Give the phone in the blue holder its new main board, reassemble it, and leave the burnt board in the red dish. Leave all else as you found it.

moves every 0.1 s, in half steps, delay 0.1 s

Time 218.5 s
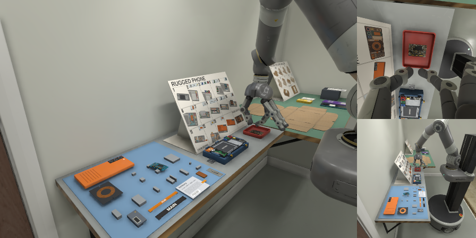C518 R581577463498600499574501433005t500482674i530617663m500511675r470621660e564453386

R421498431497492502500i500510491e508484441
R421500431496492505500i500510491e506490442
R422500429496494505500i500509492e504494443
R423500430496494505500i500505496e505494445
R423500430496494505500i500505496e507496448
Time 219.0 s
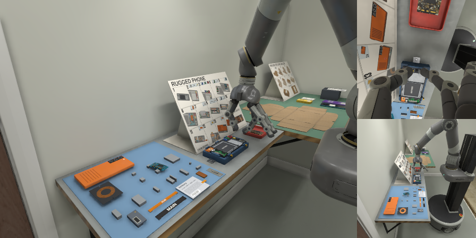C518 R559576444495600497578502438017t500479675i530621660m500519678r470624657e566449368

R423500430498494504500e509498450
R423498430498492504500i500501499
R421498431496492505500i500501499
R421500431495494503500
R422500429495494503500i500502498
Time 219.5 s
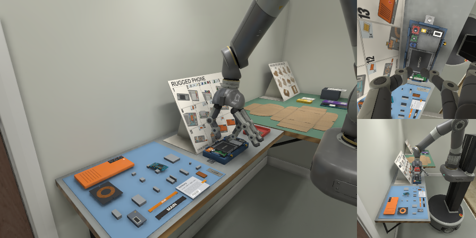C518 R535576423492599494582503443017t500479676i530623659m500520678r470624657e567450351

R422500429496492505500
R421498434496492505500
R416500442496492505500
R409502449498494504500
R404500464498494504500i500503497
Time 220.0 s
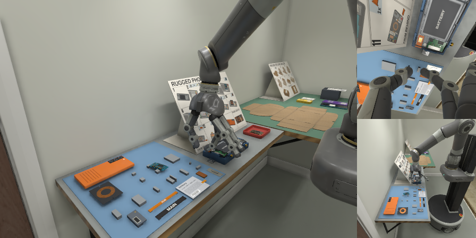C518 R515576406490599491585504448017t500479676i530623659m500520678r470624657e565453343

R401502477496492505500
R400508492496494505500
R405514503496494505500
R425526505496494505500
R449534506498496504500
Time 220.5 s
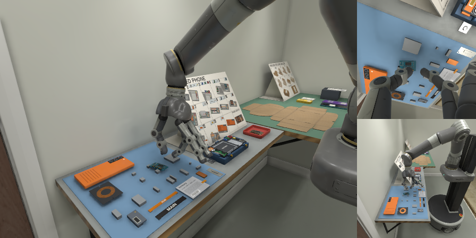C518 R488579402488598487588504453017t500479676i530622659m500520678r470624657e553463343

R474532504
R493524504500498504500
R502512503
R502504503
hold
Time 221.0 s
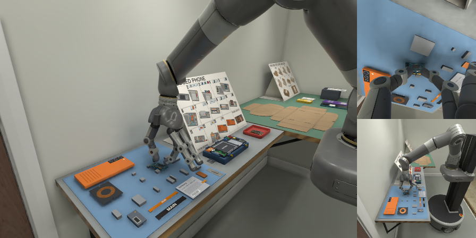C518 R483585402487598486589506455017t500479676i530622659m500520678r470624657e547469345

hold
R501504502498502501500
R502508499
R502510499
R499508498
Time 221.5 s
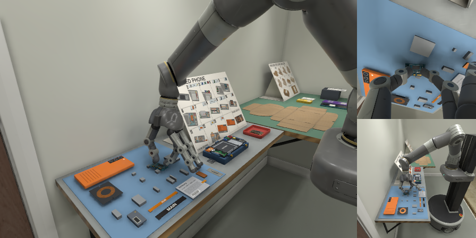C518 R483587402486598485589506454017t500479676i530622659m500520678r470624657e546469346

R500506500
R500506500
hold
hold
Rt500504500i500502498m500496500
hold
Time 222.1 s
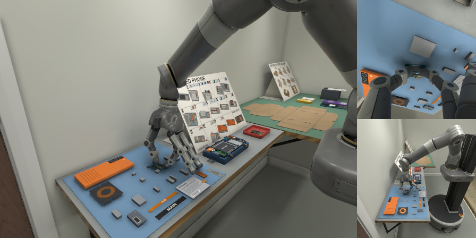C518 R483587402486598485589506454017t500479676i530622659m500520678r470624657e546470346

R500504500500500500500
Rt500504500m500495500
Rt500501500m500497499
Rt500504499i500500499m500493498r500495504
R499502498t500504498i500496503m500492497r500493506
R499494498i500494505r500492506
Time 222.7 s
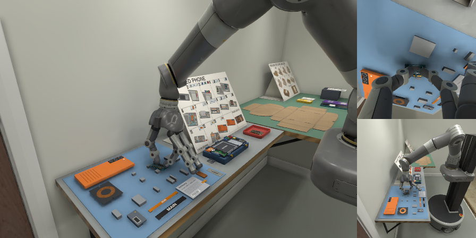C518 R483587402486598485589506454013t500482676i530619662m500518678r470622659e546470346

R500492500i500496503r500492506
R500494500i500498502m500493497r500492506
Ri500498501r500492505
Ri500498501r500492505
Rr500492505
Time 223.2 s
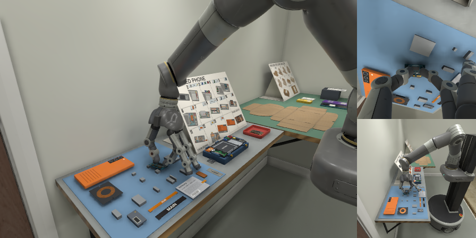C518 R483586402486598486589506454013t500481676i530613667m500518678r470611667e546469345

R501496502
R501490502i500504497r500494503
R504480500500502500500r500495503
R510468496502504499500
R526462493503504498500
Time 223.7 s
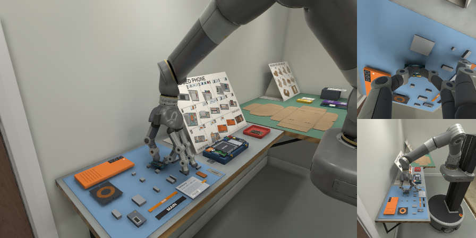C518 R484583402486598486588506453013t500481676i530606672m500518678r470601673e549467344

R554464488502506496500
R580472488502508496500
R596486491504510495500
R601496503505510492500
R599500523505510492500
